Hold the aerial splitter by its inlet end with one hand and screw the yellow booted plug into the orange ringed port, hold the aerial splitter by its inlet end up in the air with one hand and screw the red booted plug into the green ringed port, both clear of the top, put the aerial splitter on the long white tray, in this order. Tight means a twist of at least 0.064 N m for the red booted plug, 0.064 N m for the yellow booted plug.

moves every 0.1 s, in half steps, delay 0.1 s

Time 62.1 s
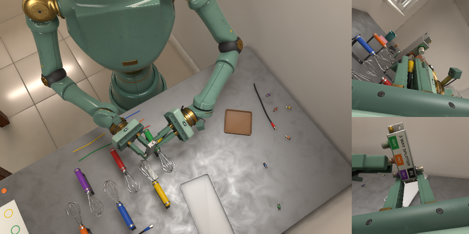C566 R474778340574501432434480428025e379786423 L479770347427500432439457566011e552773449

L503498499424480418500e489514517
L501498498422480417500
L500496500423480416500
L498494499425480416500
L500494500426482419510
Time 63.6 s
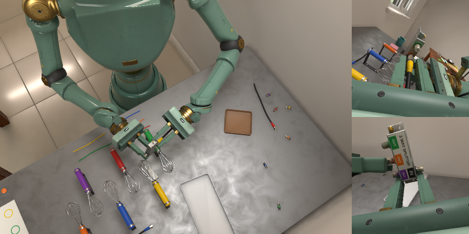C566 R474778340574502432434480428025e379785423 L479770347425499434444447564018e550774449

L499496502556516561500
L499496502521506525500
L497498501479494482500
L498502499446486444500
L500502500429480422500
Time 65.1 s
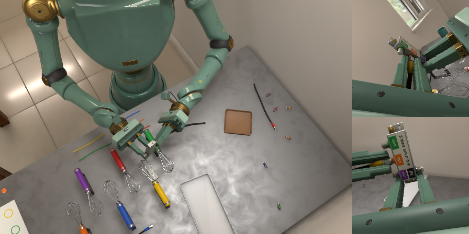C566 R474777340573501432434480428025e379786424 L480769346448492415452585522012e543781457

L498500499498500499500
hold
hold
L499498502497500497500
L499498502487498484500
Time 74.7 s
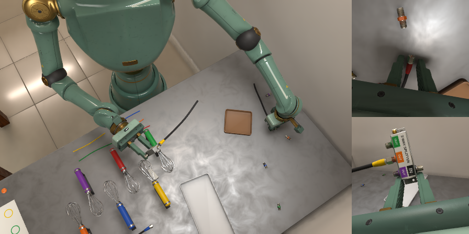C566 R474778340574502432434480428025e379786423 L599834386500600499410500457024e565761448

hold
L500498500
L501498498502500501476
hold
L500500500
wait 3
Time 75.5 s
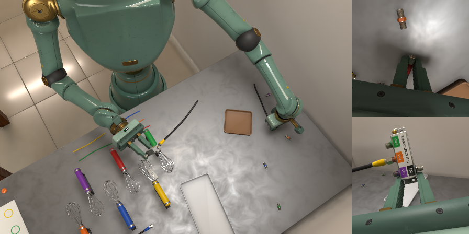C566 R474778340574502432434480428025e379786423 L599834386500600500410500457012e564760447

R500498500497500497500 L499474502
R500496500494498493500 L496448500500502500500
R500494500491498490500 L472428490500510504500
R500494500490496488500 L443422476500518513500
R500496500489496485500 L418426463497528518500
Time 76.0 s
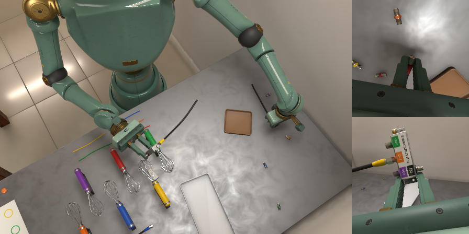C566 R474777340575493434434480428025e380786424 L594821384497600500407497463012e567759450

R498494499489496485500 L401434457499534521500
R499494502487496484500 L393440454498536523500
R500492500487496484500 L390438452498536523500
R500494500489498485500 L389440454497536525500
R500494500492498488500 L391440455497536525500
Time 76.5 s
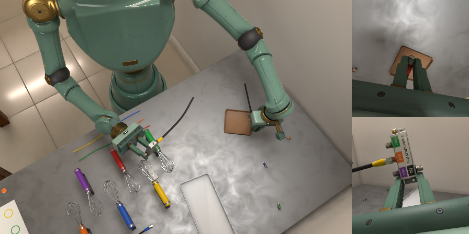C566 R474775340575476438434481428025e382786425 L567805372478598501403479493012e565757443

R499496502493498491500 L392438453497538525500
R499496502494498493500 L392438453498538523500
L391438455498536523500e467482434
L391438455496536522500e462482435
L393438456496536522500e459476431
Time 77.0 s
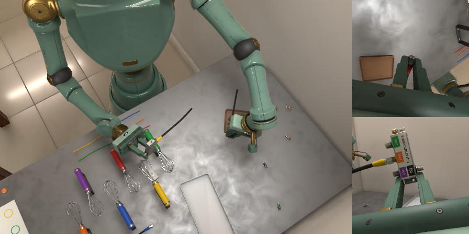C566 R474775340574470440434481427025e384787425 L539789360461592509412460526012e558753427

L395438456498536523500e458464431
L394438458498536523500e455454432
L394438458496536522500
L394438458496536522500
L398442460496534522500
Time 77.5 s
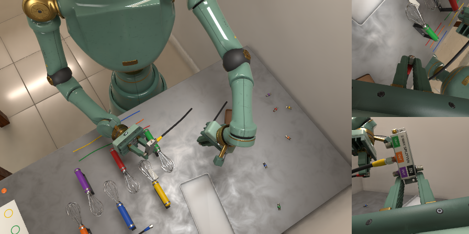C566 R474775340574470440434481427025e384786425 L511773349449583522435446553012e544741408

L403454468496528518500
L411470482497520514500
L430490498497512507500
L450504509
L473506509
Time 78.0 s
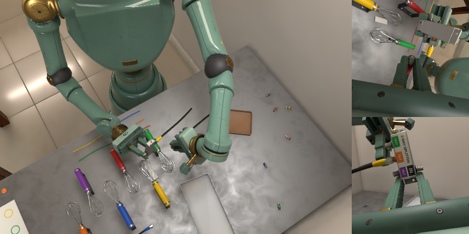C566 R474775340574470440434481427025e383786425 L491767345445578529450441564012e531736401

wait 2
L500500500
hold
L497498503
L489492513502500501500
L478484524
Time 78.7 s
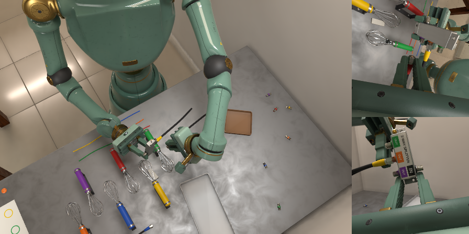C566 R474775340574470440434481427025e383786425 L489767346444578529450441563012e532738401

L474480529504502501500e508514507
L472480528
L475484521504502501500
L478486513
L484490503
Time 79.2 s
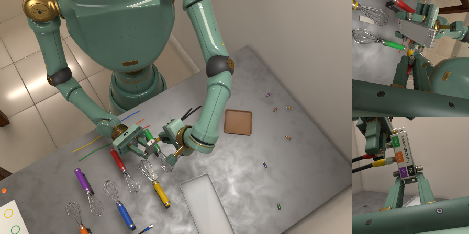C566 R474775340574470440434481427025e383787425 L483763352444577531451439562012e533740402

L489494496
hold
L498498499
hold
hold
hold
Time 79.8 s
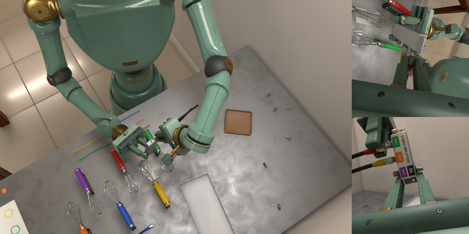C566 R474775340574470440434481427025e383787425 L481762352444577532451439562012e532739402

L498498499
L495498496
L495498496499500502500
L495498496
hold
hold
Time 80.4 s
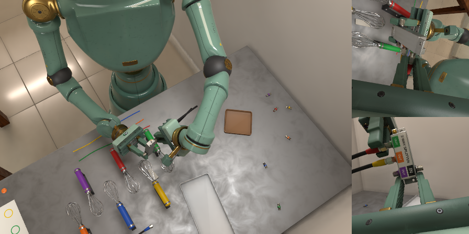C566 R474775340574470440434482427025e383787425 L480762351443576531452438562012e531738401

hold
hold
L498498499
L497498497
hold
hold
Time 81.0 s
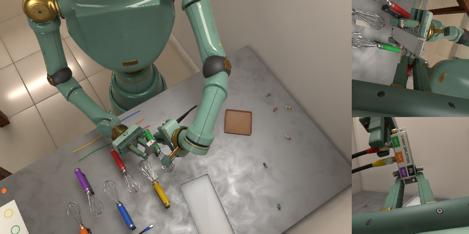C566 R474775340574470440433482428025e384787425 L480762350444576532452438562012e530738401

hold
L497498501483494483500
L498498499466490464500
L498498499460488457500
L500498500460488459500e509512510
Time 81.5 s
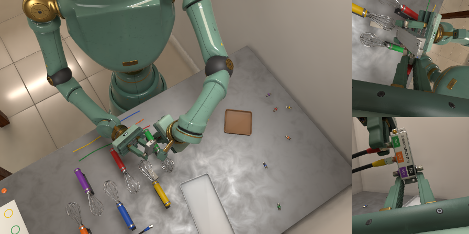C566 R474775340574469440433482428025e384787425 L480762350460591514437462568012e533740402

L501500498460488459500
L501498498458488459500
L501498498460488457500
L501498498463490461500
L502498501475494476500e506488496
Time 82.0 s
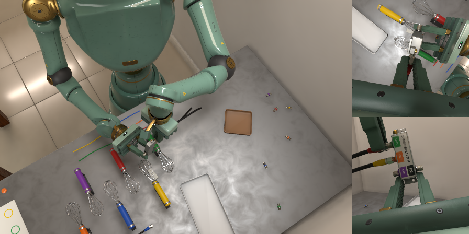C566 R474775340574469440434482427025e383786425 L481762349497597477425513565012e534739403

L504500506
hold
hold
hold
L499498502497504518514
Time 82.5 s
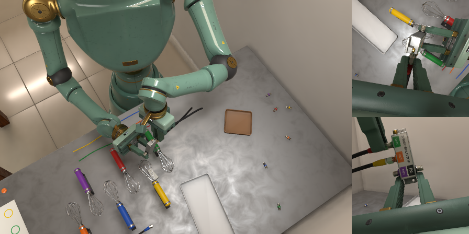C566 R474775340574470441434481427025e383787425 L481762350501596472425519564012e536739403

L501498503493506540500
L504496501490510562500
L504494500485510575500
L503494499486504582500
L500494500490496584500e491596586
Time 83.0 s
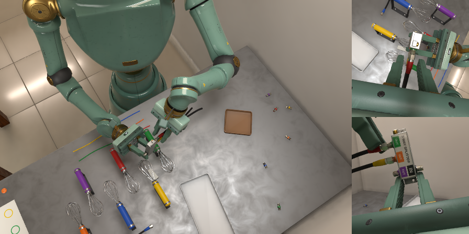C566 R474775340574470440434481427025e383787425 L482761350449579465429484568026e542759419

L499494497494492585500
L500494496496488586500
L500496496501482584500e440576574
R500498500 L500496496508476582500
L500496496511472579500
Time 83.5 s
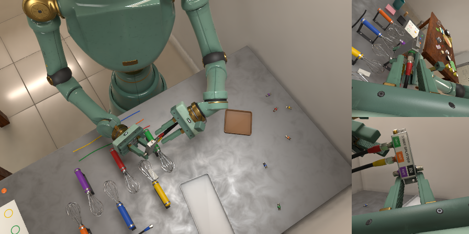C566 R474775340574470440434481427025e383786425 L482760348415525455450437560026e530779438

L501496496514472571495
L501498496512478560500e425534547
L501500496509484544500
L501500498505490526500
hold
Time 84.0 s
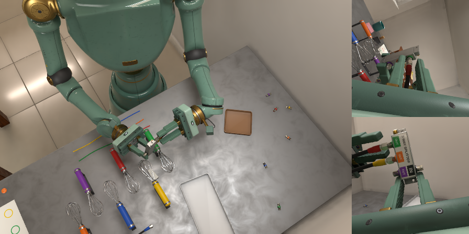C566 R474775340574470440434481427025e383786425 L483759347420491440475415546021e515787448

hold
hold
L491500497505502504497
L484502492508502507500
L486500493507502505500
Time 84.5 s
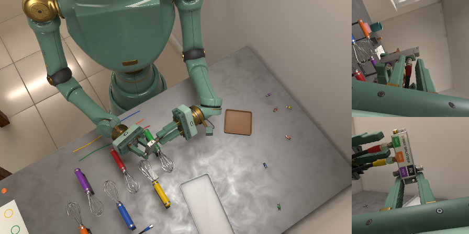C566 R474775340574470440434481427025e383786425 L482760346420490441478412543021e514787447

hold
L500498500497498497500
L500498500488496487490
L499498502463490461500
L499496504437484434500e478504509
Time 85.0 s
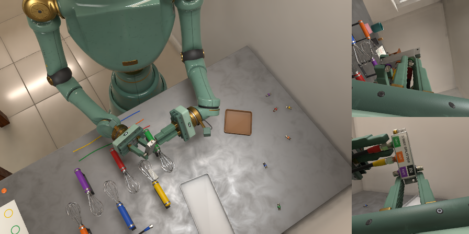C566 R474775340574470440434481427025e384786425 L481759346421494439467421551012e514787447

L498496506425480421500
L496496505422478417500
L496498505423480416500e461508524
L496498505423480416500
L495500502423480416500
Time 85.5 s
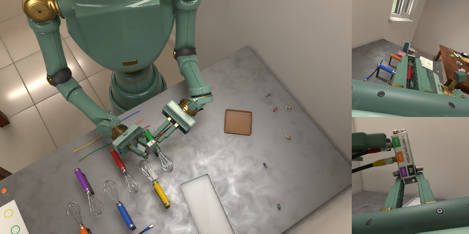C566 R474775340574469440434481427025e383787424 L480759347434502425425509566012e504789453

L494500504424480418500e501508539
L494502504422482417500
L496502505427484421500
L497502503455490449500
L497500503482496480500
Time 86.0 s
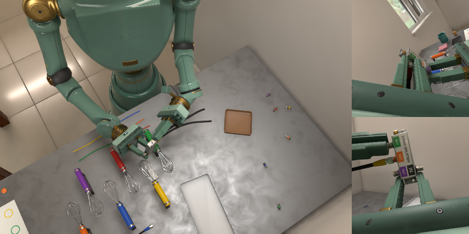C566 R474775340574469440434481427025e383787425 L479759347447493415450583524012e505790461

hold
hold
L502498501532510533510e497496484
L504496500564520569506
L505496498579522585500e514494463
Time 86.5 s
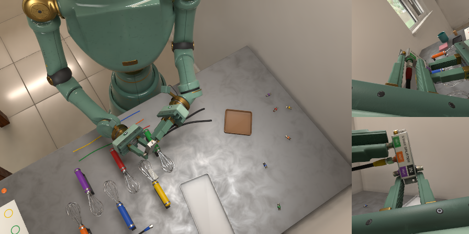C566 R474775340574470440434481428025e384786425 L480759348443497418436564542020e505790459

L505498498581522586500
L505498498581522586500e531492463
L503500499581522586500
L501500496581522586500
L501502496579522585500e531492475
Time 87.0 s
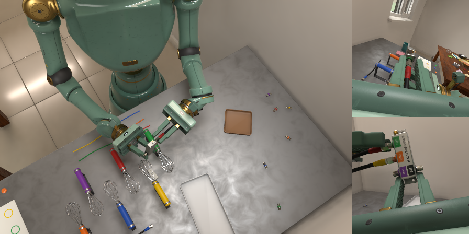C566 R474775340574470440434481427025e383786425 L480759347427501431436464568018e513788450

L501502496579522585500
L501502498573520579490
L502500501545512547500
L501498503506502507500
L499496504465490463500e483502504
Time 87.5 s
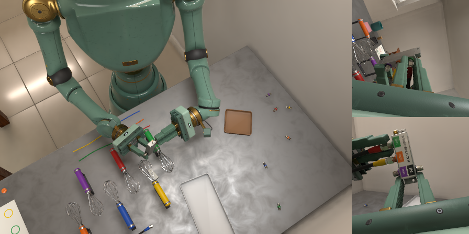C566 R474775340574470440434481427025e383786424 L481760346420492440475414544012e517786447

L499496504437482434500
L497496503425480421500
L499496504422480417500e470508519
L499496504422480417500
L496496505422480417500
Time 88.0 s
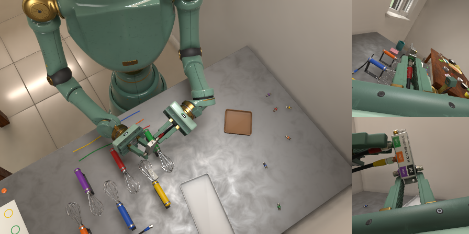C566 R474775340574469440434481427025e384786424 L480759346431502428428489568012e510788452

L496498505422482417500e465508532
L496500505422482417500
L494500504422480417500
L494500504433482428510
L499498504487498484505e500502506
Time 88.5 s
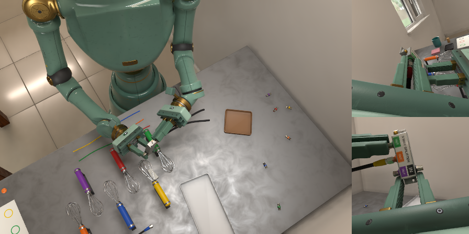C566 R474775340574469440434481427025e383786425 L479759347446494416444577531020e503790460

L503498503545514547500
L504498500573520579500
L504498500579522585500e525492462
L505498498579522585500
L503500497581522586500
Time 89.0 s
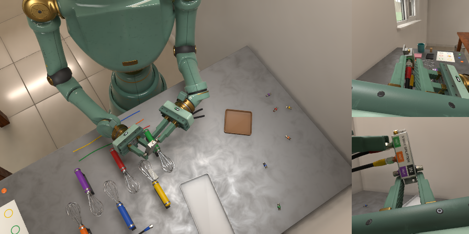C566 R474775340574470440434481427025e384786425 L480759347434502425425506566017e508789453

L501502496579522585500e535492470
L501502496581522586500
L501502498579522585500
L501502498573520579491e518494487
L500500500543512546500
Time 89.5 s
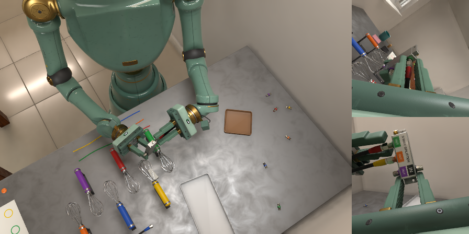C566 R474775340574470440434481427025e383787425 L481760346421493439471417548015e516787448

L499498502506502507500
L499496504466492464500
L499496504437484434500
L499496504423480420500e471506515
L497496503420478417500
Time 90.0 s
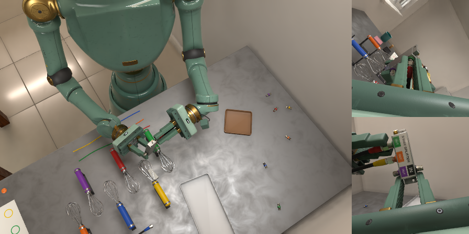C566 R474775340574469440434481427025e384786424 L481759346425499434443449565012e513787449

L496496505422480417500
L496496505422480417500e464508527
L496498505422480417500
L494498504424480418500
L494500504422482417500e479504535
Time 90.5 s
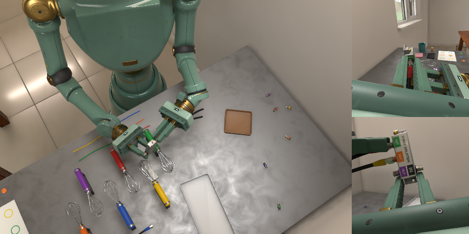C566 R474775340574469441434481427025e383787424 L480759347441500419429548552012e504789457

L496500505433484428510
L499500504485498484505
L504498501543512546500
L504498500575520579500e515496465
L505498498581522586500
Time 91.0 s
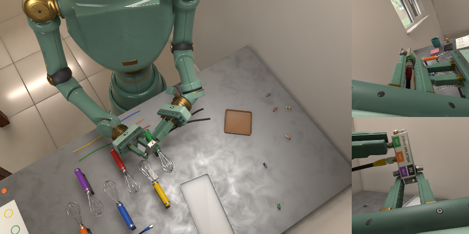C566 R474775340574470440434481427025e384786425 L480759347440500420429547553017e504789457

L503498497581522586500
L503498497579522585500e536492466
L503500499579522585500
L501502498579522585500
L501502496581522586500e526492482
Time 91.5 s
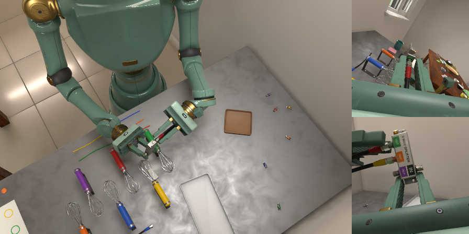C566 R474775340574470440434481427025e383787425 L481759346424499435445446564017e513787449

L501502496573520579491
L500502500542512548500
L499500502506502507500
L499496504466490464500
L499496504438484432500
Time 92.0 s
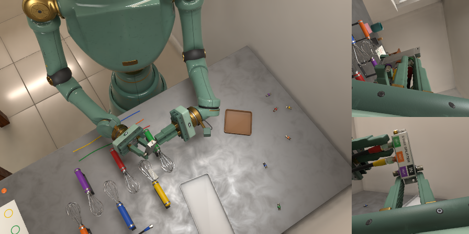C566 R474775340574469440434481427025e383786424 L481759346421494439467421551011e515787448

L497496503426480419500e472506513
L497496503422480417500
L496496505420480417500e459508525
L496498505422480417500
L496498505422480417500
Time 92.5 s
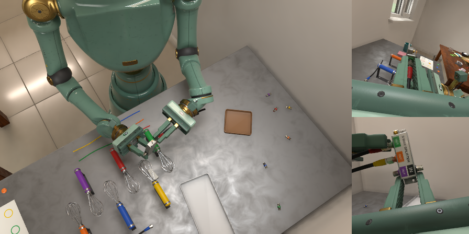C566 R474775340574469440434481427025e384786425 L480759347434502425425509566011e506789453

L496500505422480417500e470506534
L497500503422482417500
L495500502427482421500e491506531
L497500503454488451500
L497500503482496480500
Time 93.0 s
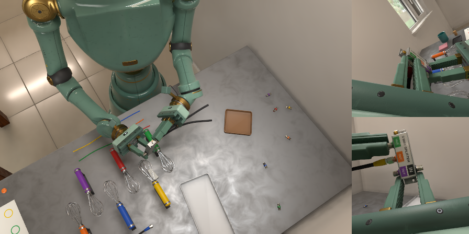C566 R474775340574469440434482427025e383787425 L480760347448493415450583524011e501790461

hold
hold
L501498503532512535506
L503496503563520571500e506496472
L504496501579522587500
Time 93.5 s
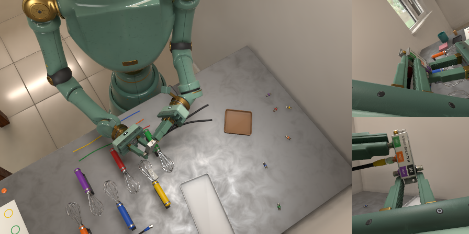C566 R474775340574470440434481428025e384787425 L480759348443497418436564542017e502790459

L503498497581522586500
L503498497581522586500e536492462
L505498498581522586500
L503500497579522585500e535492470
L501502496579522585500
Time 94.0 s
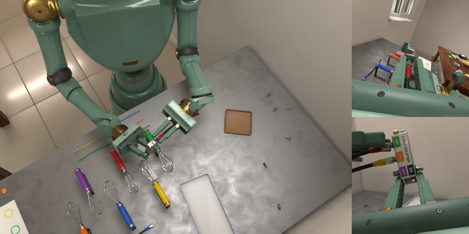C566 R474775340574470440434481427025e383786425 L481759347427501431436464568017e510788450

L501502496579522585500
L501502498573520579491e519494488
L502500501545512547500
L499498502506502507500
L497496503465492463500
